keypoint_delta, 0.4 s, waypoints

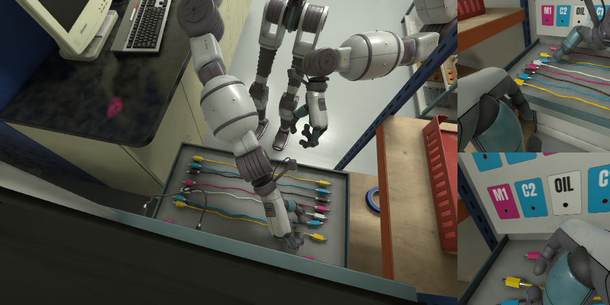R 167 711 108, 68 72 -15, -23 1 -97, 8, tips 24 38 134, 26 78 136, 9 54 93. L 189 696 412, -41 89 -21, -45 1 89, 17, tips 24 -32 133, 25 -84 135, 9 -55 93. Base. Camera 1539, -7 88 46, 100 7 0

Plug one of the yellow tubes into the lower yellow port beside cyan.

R500500500500500496502500504t500500500i500498500m500500499 L500500500t500500500i500500500m500500500 B500500500
